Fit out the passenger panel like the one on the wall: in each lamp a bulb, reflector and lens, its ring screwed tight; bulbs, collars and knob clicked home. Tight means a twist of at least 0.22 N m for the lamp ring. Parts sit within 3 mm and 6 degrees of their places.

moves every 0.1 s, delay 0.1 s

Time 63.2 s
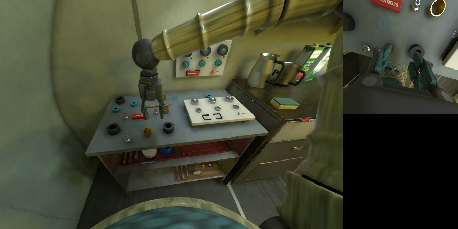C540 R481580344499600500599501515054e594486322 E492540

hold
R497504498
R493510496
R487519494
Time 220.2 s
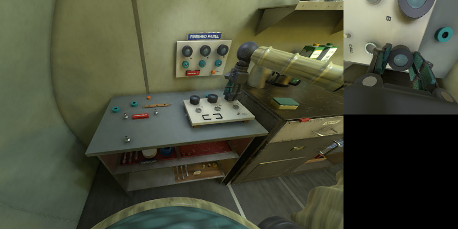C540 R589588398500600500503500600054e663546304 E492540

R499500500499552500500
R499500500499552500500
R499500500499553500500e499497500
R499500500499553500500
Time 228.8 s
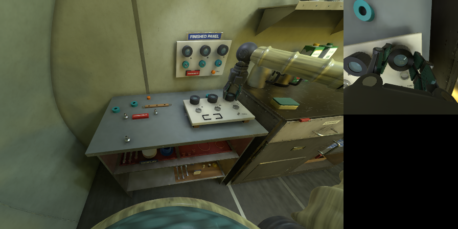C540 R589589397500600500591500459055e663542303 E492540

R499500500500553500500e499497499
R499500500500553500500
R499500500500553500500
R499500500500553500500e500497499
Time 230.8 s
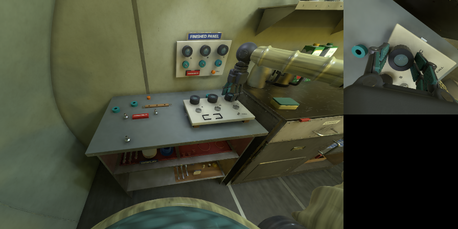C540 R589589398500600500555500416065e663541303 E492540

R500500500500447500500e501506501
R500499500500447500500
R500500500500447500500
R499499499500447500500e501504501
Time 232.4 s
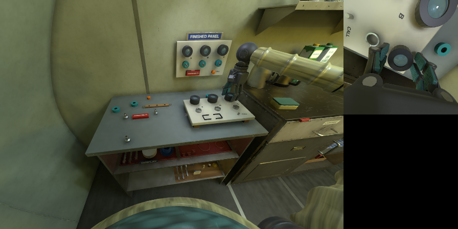C540 R589589398500600499445500583065e663548304 E492540

R499499499500447500500
R500500500500447500500
R500500500501447500500
R499499499501447501500e501504500
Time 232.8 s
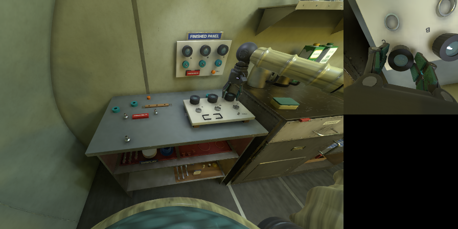C540 R589589397500600499404501529065e663549305 E492540

R499499499500452501500
R500500500500462500500
R499500500500475500500
R499499500500488500500
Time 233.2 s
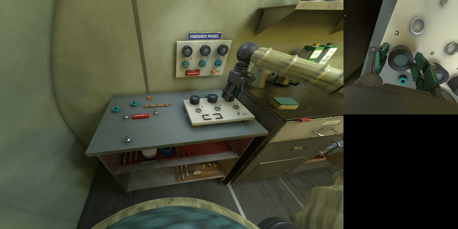C540 R589589397500600500410500457065e664550305 E492540

hold
hold
R499500499500501500485
hold
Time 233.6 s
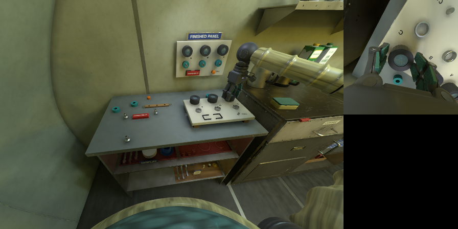C540 R589589398500600500413500451065e664550305 E492540

hold
hold
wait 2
R499499500500511500500e500502501
R499499500500523500500
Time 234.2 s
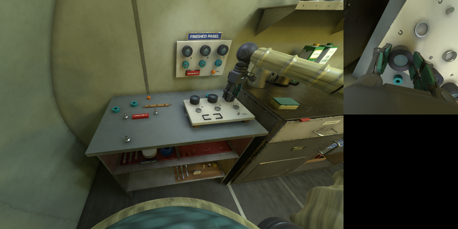C540 R589589397500600500412500453054e664550305 E492540

R499499500500536500500
R499499500500546500500e499498500
R499499500500550500500
R499499500499550500500
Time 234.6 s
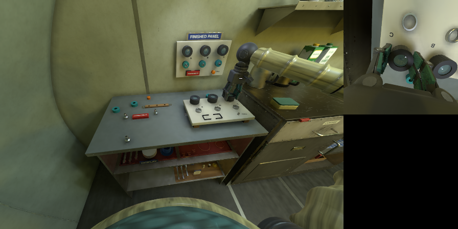C540 R589589397500600500400500500054e664550305 E492540

R499499500499550500500e499497501
R499499500499551500500
R499499500499551499500
R499499500499551499500e499497500
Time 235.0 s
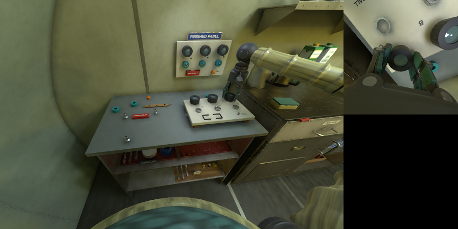C540 R589589397500600500434500575054e664548304 E492540

R499499500499551499500
R500499500499550499500
R500499500499550500500e499496500
R499499500499551500500
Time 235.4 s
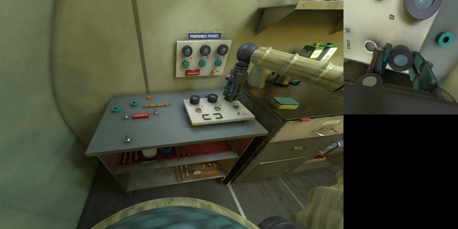C540 R589589398500600500493500600054e664547304 E492540

R499499500499551500500e499496500
R499499500499550500500
R499499499499550500500e499498501
R499499499499551500500
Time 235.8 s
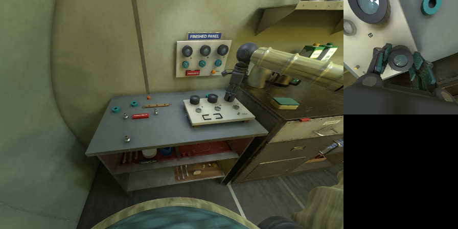C540 R589589398500600501563499577054e663545303 E492540

R499499499499551500500
R499499499499551501500e499496499
R499499499499550501500
R499499499499550501500e499498500
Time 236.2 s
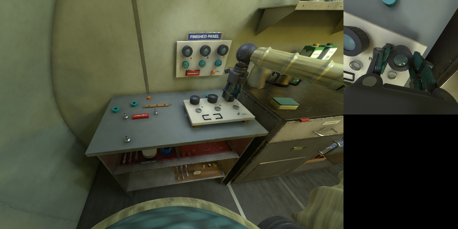C540 R589589398501600501599499513054e663544303 E492540

R499499499499551501500
R499499499499551501500
R499499499500551501500e500497499
R499499499500552500500
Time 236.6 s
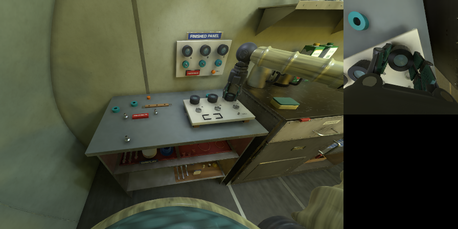C540 R589589397500600500576499434054e663541303 E492540

R499499500500553500500
R499499500500545500500e500498499
R499499500500533500500
R499499500500520500500
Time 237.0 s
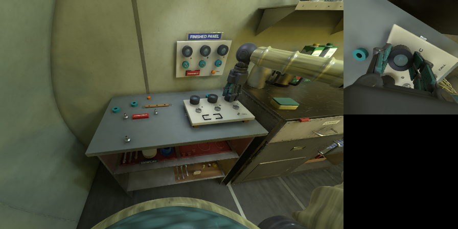C540 R589590397500600500519500402055e662540302 E492540

hold
hold
hold
R500499500500504500500
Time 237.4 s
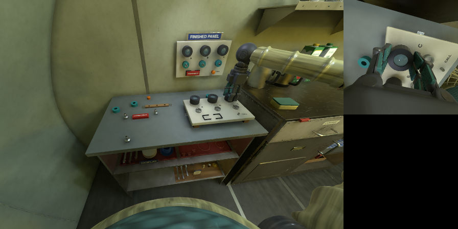C540 R589590398500600500507500400055e662540302 E492540

R499499500500507500500
R499499499500508500500
R499499500500507500500
R499499500500505500500
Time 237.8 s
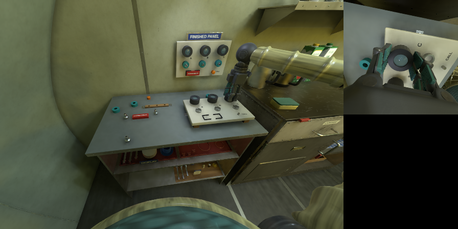C540 R589590397500600500500500400055e662539302 E492540

hold
hold
R499500500500501500515
hold
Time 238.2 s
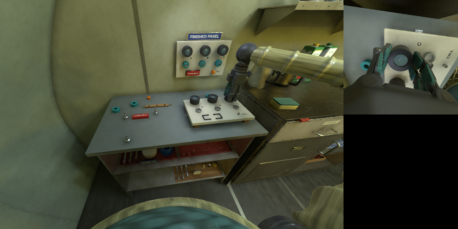C540 R589590397500600500497500400054e662539302 E492540

hold
hold
R499499499
hold
hold
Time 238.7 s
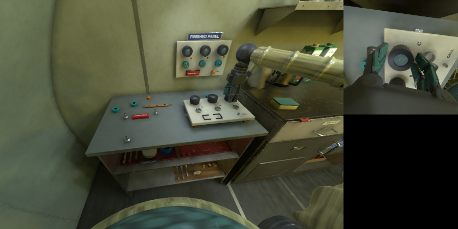C540 R589590397500600500496500400069e662539302 E492540

hold
R500492500
R499484500
R496476499
R492472498500499500485e495492502
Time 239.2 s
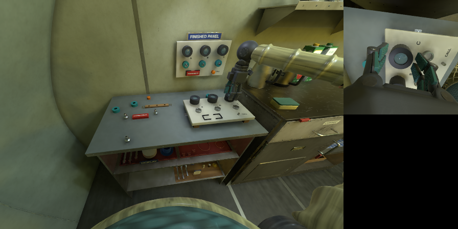C540 R589585397500600500496499400069e661537302 E492540

R487473497500498500500
R482478496500497500500
R474481496500495500500
R467485494500493500500
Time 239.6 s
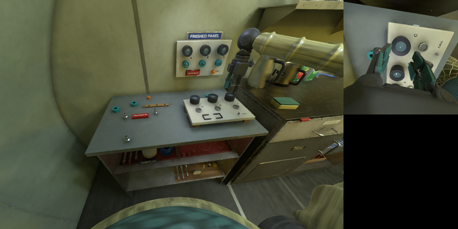C540 R584575396500600500499500400054e659533303 E492540

R461490493500491500500e486487513
R457494492500489500500e484489516
R452499491500488500500e481488518
R448502490500487500500e478487519
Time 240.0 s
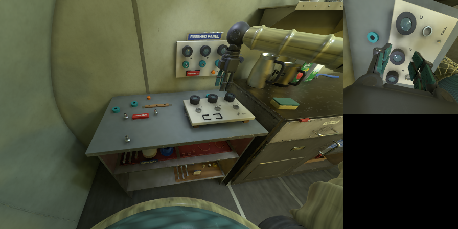C540 R568571394500600500512500401054e652527309 E492540

R446504490500487500500e476488521
R446507490500486501500e475489521
R447510491500486501500e474491522
R448511491500485501500e472492523
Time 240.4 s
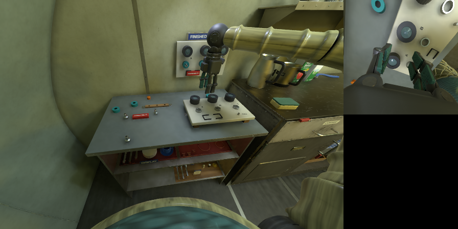C540 R543573389500600500534500406054e639521320 E492540

R448512490500485501500e470493523
R448513490500486501500e469494523
R448513490500486501500e467496524
R448514491500487500500e465496524
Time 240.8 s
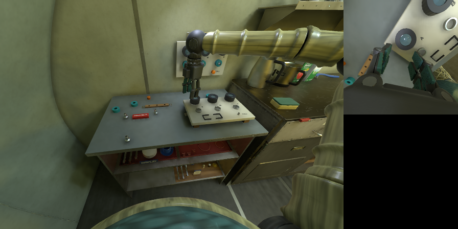C540 R523578385500600500551500414054e629518328 E492540

R448515491500488500500e463496523
R448515491500488501500e462498523
R449515490500490501500e462500522
R450515491500491501500e461500520
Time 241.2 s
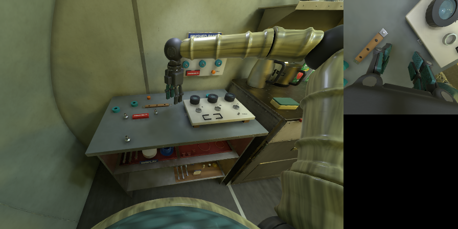C540 R501584381501600500566499425054e613516338 E492540

R455513492500493501500e463500517
R462511493500495501500e469501514
R473508495500497501500e478501509
R483505497e486501505
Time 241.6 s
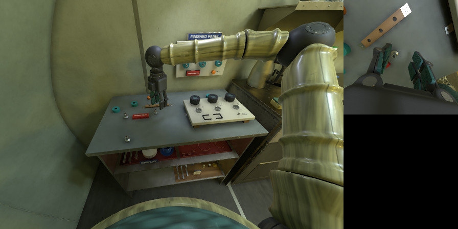C540 R480591377500600499575499433054e595516346 E492540

R492502498e494501503
hold
hold
hold
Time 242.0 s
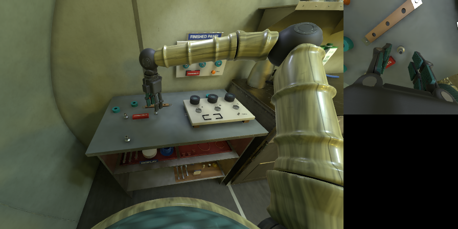C540 R477592377500600499575500434054e593517347 E492540

hold
hold
R501500500
hold
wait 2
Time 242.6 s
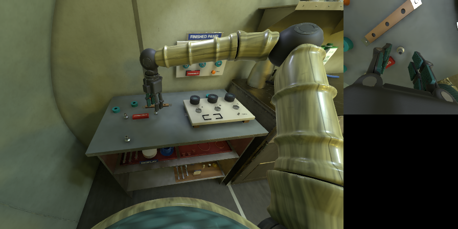C540 R478592377500600499575500434054e593517347 E492540

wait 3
R500504501501500500484
R500509501
R500514501
R500517501e498509505
R500515500
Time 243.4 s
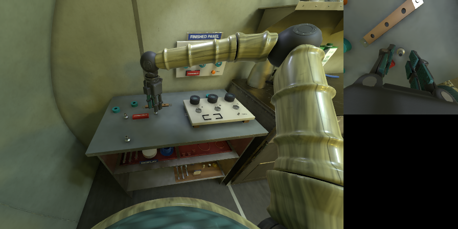C540 R478596377500600500575500434038e593519348 E492540

R500510500
R500505500
R499502500
hold
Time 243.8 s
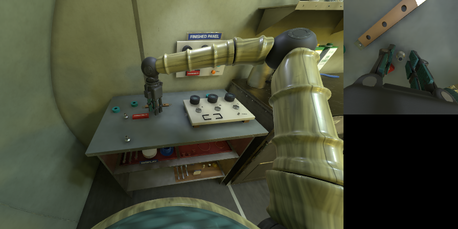C540 R478600377500600500575500434038e593520349 E492540

R500499500500500500462
hold
R500500500
hold
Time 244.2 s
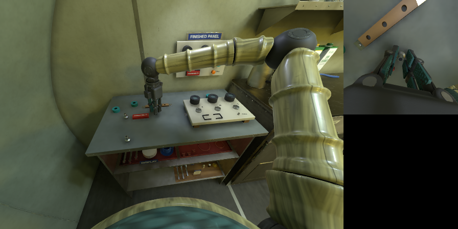C540 R478600377499600500575500434010e593520349 E492540

hold
hold
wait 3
R499501499
hold
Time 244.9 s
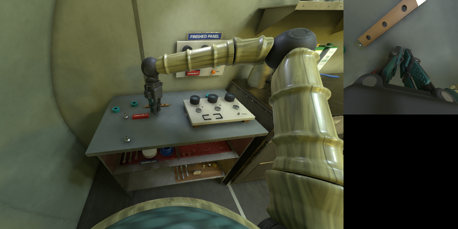C540 R477600377500600500575500434009e593519349 E492540

hold
R500501500
R500500500
R502497500500499500500
R505493499500497500500
R515489498500492500500e515502495
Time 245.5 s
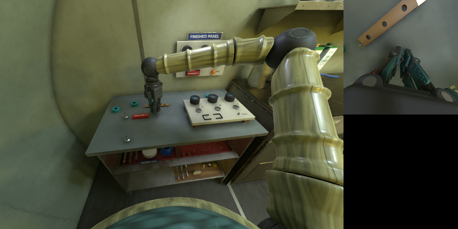C540 R478599377500600500576500435009e594519348 E492540

R526488497500486500500e526505492
R538486495500482500500e537505487
R545483494500481499500e543505483
R549481494500482499500e547506479
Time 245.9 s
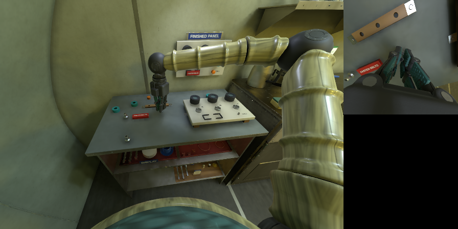C540 R491594375499600500588501452009e609521343 E492540

R550482494499482499500e546507477
R551482494499481499500e546509475
R552482494500480499500e544511474
R552483494500481499500e543513473
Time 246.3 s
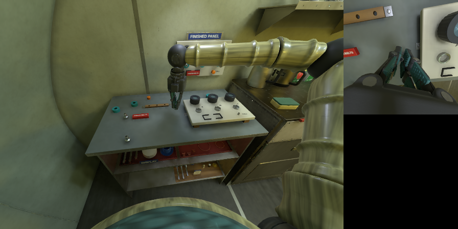C540 R510587373500600500597500475009e624524335 E492540

R551486493500482499500e540514473
R544492494499482499500e535515476
R536498496499483499500e528514480
R523504498500487499500e518512488
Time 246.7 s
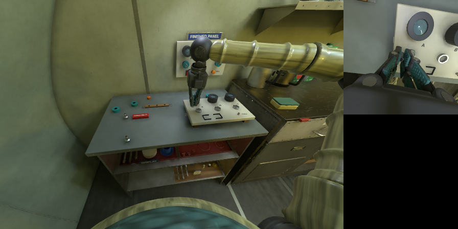C540 R531581371500600500600500502009e642530324 E492540

R512507499500493500500
R504506499500497500500
hold
hold
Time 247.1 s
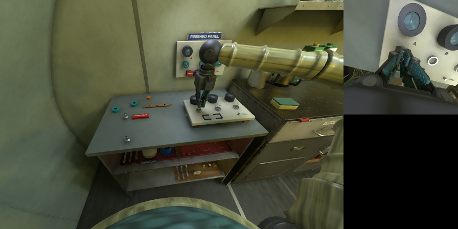C540 R538584370500600500599500515009e647534320 E492540

hold
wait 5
R499504501
R498508501
R499509501
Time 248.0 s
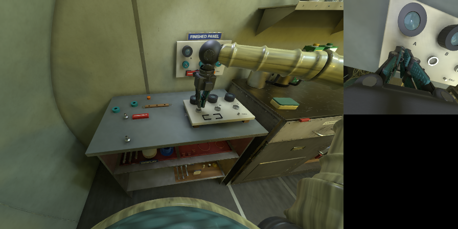C540 R538584370500600500599500515009e647535320 E492540

R500508500
R500507500
R499506500
hold
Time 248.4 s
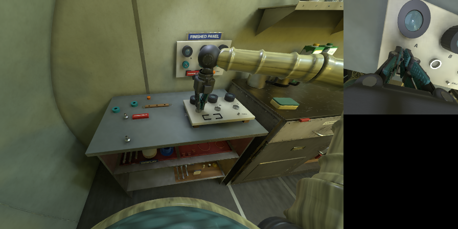C540 R538588371500600500599500515009e647536321 E492540

hold
R500500500500500500519
hold
hold
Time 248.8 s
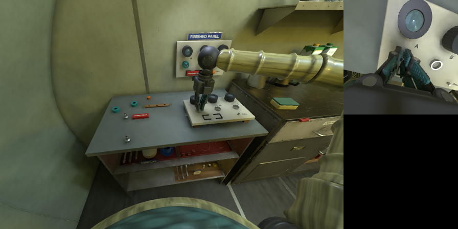C540 R537589371500600500599500515013e647536321 E492540

hold
hold
hold
R499493499
R498486499500500499526
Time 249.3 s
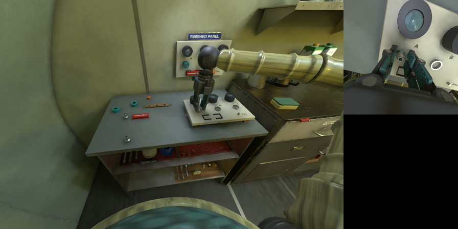C540 R538589371500600500599500515028e647535320 E492540

R491482499
R483483500e487491509
R471488499e479490516
R460494499e471486521
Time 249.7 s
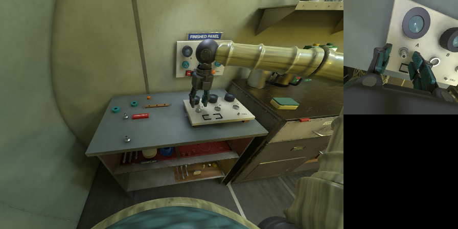C540 R533581370501600500599499515054e641531324 E492540

R452499499e464484525
R449503498e461486526
R448506498500500501500e459488525
R448507499e458490524
